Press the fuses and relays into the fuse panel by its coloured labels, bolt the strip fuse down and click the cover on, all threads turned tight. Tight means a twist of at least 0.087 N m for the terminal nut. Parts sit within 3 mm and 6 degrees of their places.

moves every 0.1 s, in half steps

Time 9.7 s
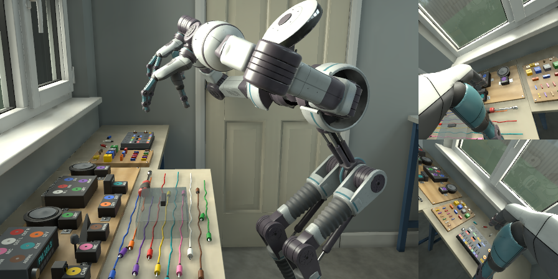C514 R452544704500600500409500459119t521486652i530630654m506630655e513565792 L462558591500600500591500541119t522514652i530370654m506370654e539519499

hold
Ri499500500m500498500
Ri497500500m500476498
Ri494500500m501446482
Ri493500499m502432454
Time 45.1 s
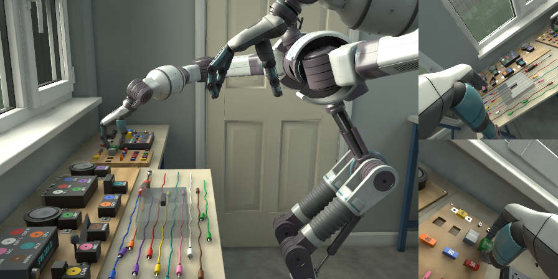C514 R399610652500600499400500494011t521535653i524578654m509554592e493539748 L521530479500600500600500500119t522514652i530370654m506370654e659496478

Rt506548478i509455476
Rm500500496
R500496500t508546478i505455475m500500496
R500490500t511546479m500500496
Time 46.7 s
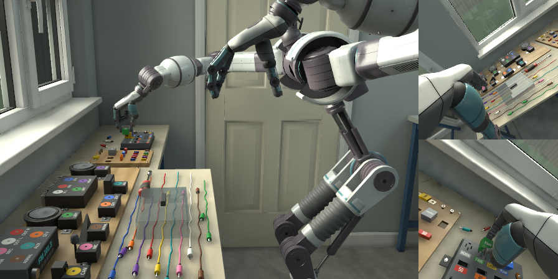C514 R406599686500600499400500501010t520537652i524577654m509556578e512532769 L521530480500600500600500500119t522514652i530370654m506370654e659496478

R503508514
hold
hold
hold
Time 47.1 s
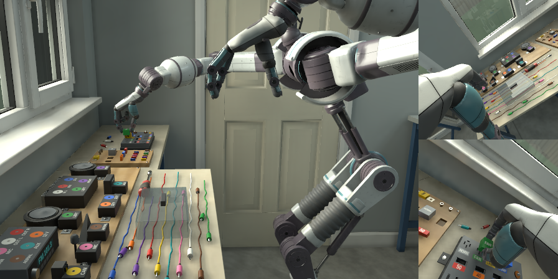C514 R406600687500600499400500501010t520537652i524577654m509556578e513532770 L521530479500600500600500500119t522514652i530370654m506370654e659496478

R500510500
R500520500
R500520500
R500512500
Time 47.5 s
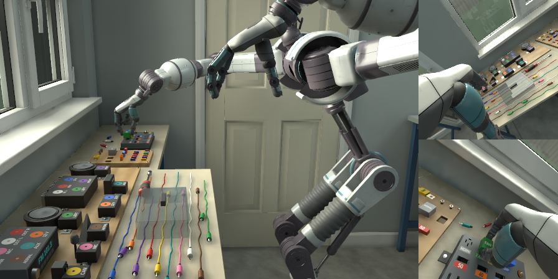C514 R406603687501600499400501501010t521537652i524577654m509556578e513534770 L521530480500600500600500500119t522514652i530370654m506370654e659496478

R500508500
R500506500
hold
hold
Rt511547478i509456477
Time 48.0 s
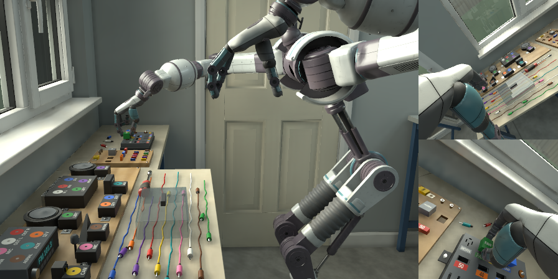C514 R406604687500600499400500501010t521537652i524577654m509556578e513534770 L521530479500600500600500500119t522514652i530370654m506370654e659496478

hold
R500504500
R500508500
R500512500
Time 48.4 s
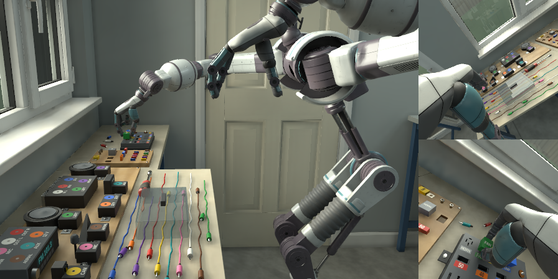C514 R406604687500600499400500501010t522537652i524577654m509556578e513534770 L521530480500600500600500500119t522514652i530370654m506370654e659496478

R500516500
R500520500
R500524500
R500526500
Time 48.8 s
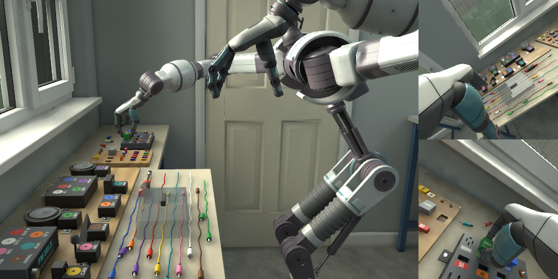C514 R406605687500600499400500501010t522537652i524577654m509556578e513535770 L522530479500600500600500500119t522514652i530370654m506370654e659496478

R500530500500500500500t506547478i510455476
R500532500
R498534500
R500532500
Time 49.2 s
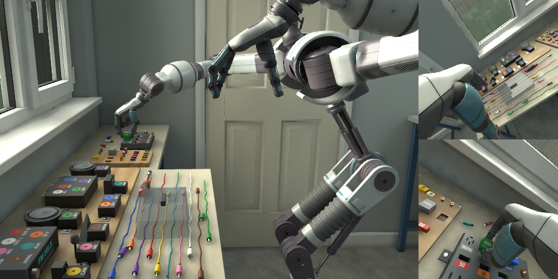C514 R406606687499600499400499501010t521537652i524577654m509556578e513536770 L522530479500600500600500500119t522514652i530370654m506370654e659496478

hold
R498524500
R498508500e498492500
R500502500
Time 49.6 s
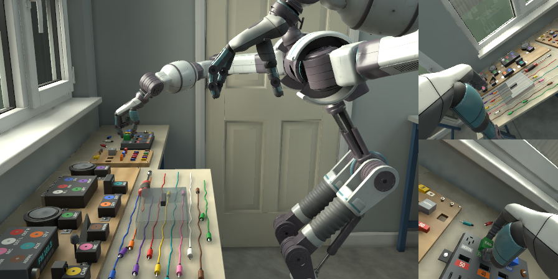C514 R406606687500600499400500501010t521537652i524578654m509556578e513535770 L521530479500600500600500500119t522514652i530370654m506370654e659496478

R500502498
hold
hold
hold
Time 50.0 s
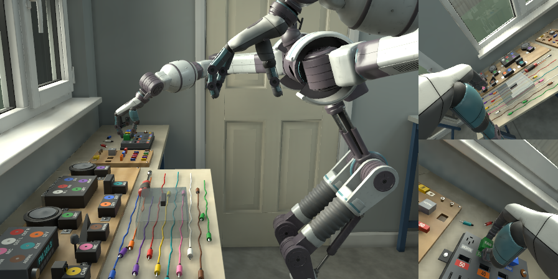C514 R406606687500600499400500501010t521537652i523578654m509556578e513535770 L521530480500600500600500500119t522514652i530370654m506370654e659496478

R500500500t503525492i504475491
Rt501500500i500499500
R500496500t500499500i500501500
R500492500
R500478500t500500499i500500499
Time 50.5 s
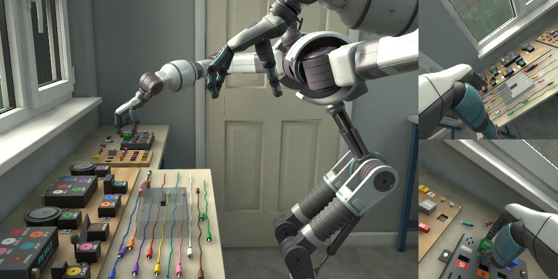C514 R406605687500600499400500501014t520534653i523580655m509556578e513534770 L521530479500600500600500500119t522514652i530370654m506370654e659496478

R498464494
R496466472t500496500i499504500m500500501
R491482445500498500500t500494501i499507501m500499506
R487496415500496500500m500497509e451496455
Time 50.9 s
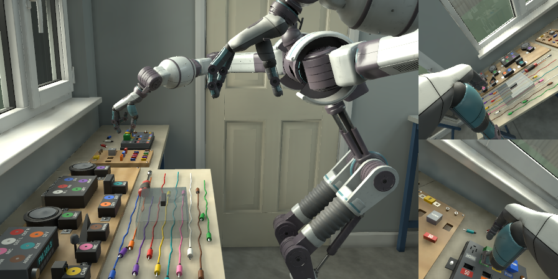C514 R405599679500600499400500500019t520531653i523585655m509555582e510533767 L521530480500600500600500500119t522514652i530370654m506370654e659496478

R484500395500496500500t501497501m500498509
R485500385500496500500m500499508
R485500385500494500500m500500503e438506428
R485500389m500500503e441502424
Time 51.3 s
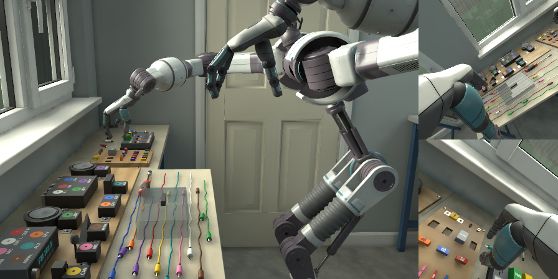C514 R402599654500600499400500496021t521529653i522586655m509554590e497534753 L521530479501600500600499500119t522514652i530370654m506370654e659496478

R486502399500496502500m499501503e448502429
R492514429
R494522464500498500500
R499516488
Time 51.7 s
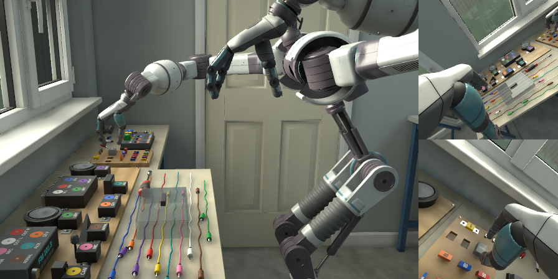C514 R400602641500600499400500495021t521529653i522587655m508554593e489535741 L521530479501600500600499500119t522514652i530370654m506370654e659496478

R500506498
hold
hold
R500514500
